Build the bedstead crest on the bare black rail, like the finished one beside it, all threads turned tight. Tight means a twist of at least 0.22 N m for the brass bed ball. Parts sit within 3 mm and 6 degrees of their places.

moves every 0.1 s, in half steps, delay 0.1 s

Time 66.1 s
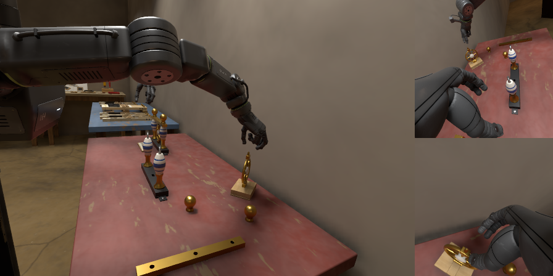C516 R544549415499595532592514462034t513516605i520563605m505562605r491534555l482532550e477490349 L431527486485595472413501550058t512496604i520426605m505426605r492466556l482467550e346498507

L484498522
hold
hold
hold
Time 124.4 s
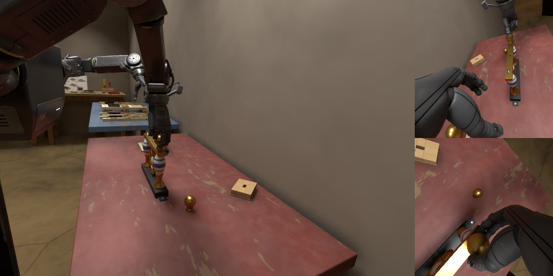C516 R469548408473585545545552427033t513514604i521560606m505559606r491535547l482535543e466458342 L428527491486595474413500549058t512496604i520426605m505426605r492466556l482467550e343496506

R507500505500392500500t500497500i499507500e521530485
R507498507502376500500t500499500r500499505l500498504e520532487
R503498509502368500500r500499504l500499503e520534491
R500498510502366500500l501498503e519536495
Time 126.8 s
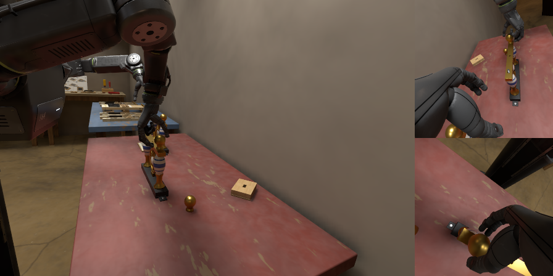C516 R467548408548585520421552467044t513511604i520567606m505567606r492534556l482533550e473473342 L428527491486595474413500549058t512496604i520426605m505426605r492466556l482467550e343496506

R508500489500368500500e492480489
R508498491500388500500e496490489
R505500495500412500500e500498490
R503498496500446498500
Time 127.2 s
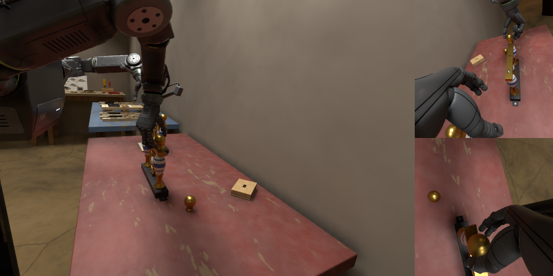C516 R468548408521585548466552422044t513511604i520567606m505567606r492534556l482533550e472470339 L428527491486595474413500549058t512496604i520426605m505426605r492466556l482467550e343496506

hold
hold
hold
R498500498500500500500
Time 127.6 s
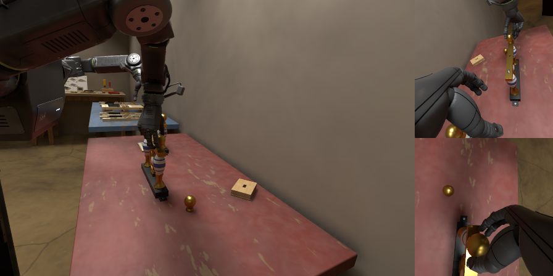C516 R468548407509585552486553416044t513511604i520567606m505567606r492534556l482533550e472470338 L428527491486595474413500549058t512496604i520426605m505426605r492466556l482467550e343496506

hold
Rt499505500i500495500m500494500
hold
Rt500505500i500495500
Rt500499500i500494500m500494500
Rt500499500i500494500m500494500
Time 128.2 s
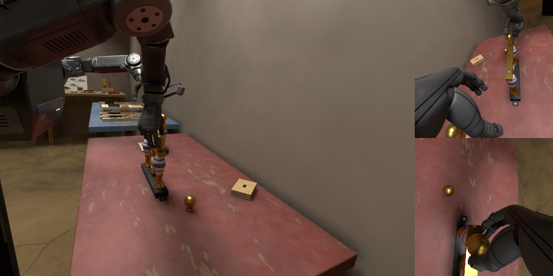C516 R468548408509585552486553416036t513514605i520563606m505562606r492534556l482533550e473470338 L428527491486595474413500549058t512496604i520426605m505426605r492466556l482467550e343496506

R499498496500502500500i500494500m500494500
hold
Rt500507499i500496499m500497498r500500499
R498498500500512500500t501513498i499494498m500495497r500500498l500500498
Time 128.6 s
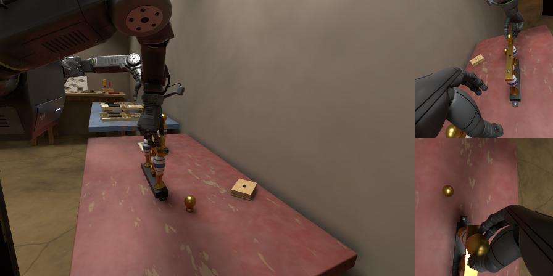C516 R468549407510585551485552416033t512512605i520558606m505557606r492534556l482533550e473470338 L428527491486595474413500549058t512496604i520426605m505426605r492466556l482467550e343496506

R496498499500534500500t501517497i499492498m500493497r500500497l501500498
R494498501500564500500
R489498502500596500500t503515497i499491497m500491497r500500498l501501498e490484523
R489498504500618500500r500500498e487478528
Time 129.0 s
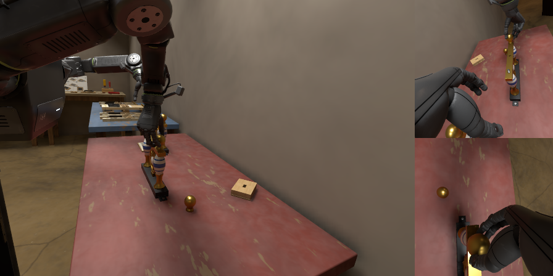C516 R468549408518585549471552420029t511515604i520557606m505558605r492533553l482533548e472470339 L428527491486595474413500549058t512496604i520426605m505426605r492466556l482467550e343496506

R489498506500630500500r500500498l500500498e485476532
R491498507500634500500i498491498r500500498l500500498e485480530
R495498507500634500500e494494521
R496498510502634500500r500500498l500500498e504512511
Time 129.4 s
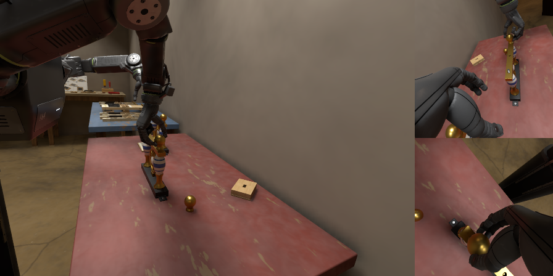C516 R467549408546585524425552459029t512516604i521557605m506557605r492533551l482534546e470466345 L428527491486595474413500549058t512496604i520426605m505426605r492466556l482467550e343496506

R499498508502634500500e507516507
R501498508502634500500e508516503
R503498509500634500500t504515497r500501498l500501499e508514503
R505498507500634500500e506512501
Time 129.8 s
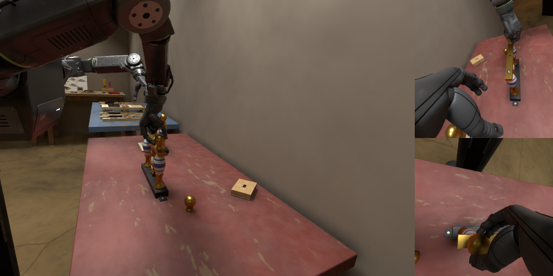C516 R467549409550585484419552525029t511516604i520557606m505557605r492533549l482534544e470467346 L428527491486595474413500549058t512496604i520426605m505426605r492466556l482467550e343496506

R507498505500634500500
R510498502500636498500e501500496
R510498500500636498500e497492495
R511498498500634498500r500501499l500501499e495488493
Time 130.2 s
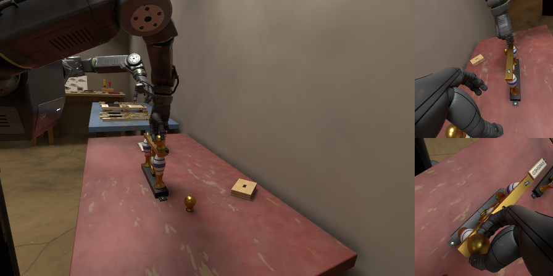C516 R468549410523585453461553576029t512516604i520557606m505557605r492534548l482535544e471468346 L428527491486595474413500549058t512496604i520426605m505426605r492466556l482467550e343496506

R511498496500634500500e495488491
R510498491500634500500e491480492
R510498489500636498500e489478492
R508498489500634498500e489480490
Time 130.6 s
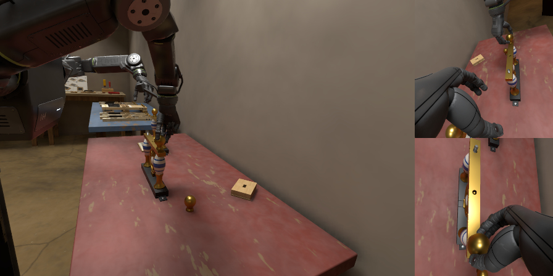C516 R469549410482585450527553580029t512516604i520558606m505557605r492535547l482536543e470466345 L428527491486595474413500549058t512496604i520426605m505426605r492466556l482467550e343496506

R506498487500634498500e487476494
R505498485500634500500e489482492
R501498484500636500500e491482492
R499498484500636500500e496492489
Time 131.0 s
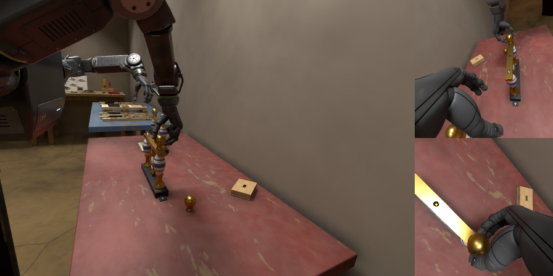C516 R469549409452585478577553537029t512516604i520558606m505557605r492535547l482536543e468462343 L428527491486595474413500549058t512496604i520426605m505426605r492466556l482467550e343496506

R497498483498634500500e495488495
R494498485498634500500e497496495
R492498487498634500500
R490498488500622500500
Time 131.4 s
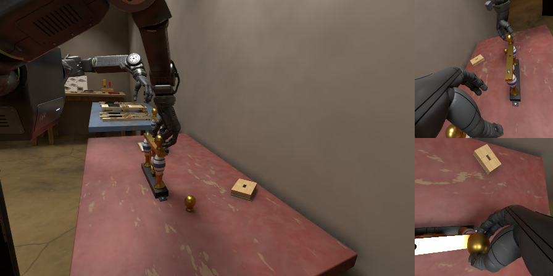C516 R469549408451585519580553471029t513516604i520558606m505557605r492535547l482536543e467460342 L428527491486595474413500549058t512496604i520426605m505426605r492466556l482467550e343496506

R491498490500602500500
R493498493500570500500
R495498495498540500500
hold
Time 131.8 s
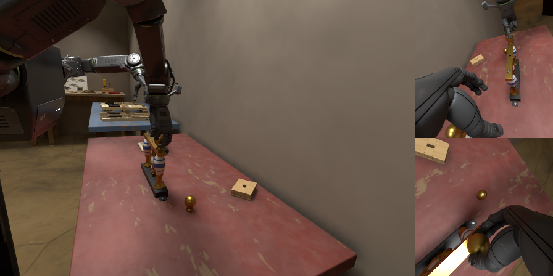C516 R469549408472585544547553429029t513516604i520558606m505557605r492535547l482536543e464457343 L428527491486595474413500549058t512496604i520426605m505426605r492466556l482467550e343496506

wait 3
Rt502508499i499495499m500496499
Rt499500500i500499500m500499500
Rt500499500i500501500m500501500
R500498498502496500500t500498500i500502500m500502500
R500498498502476500500t500498500i500502500m500502500
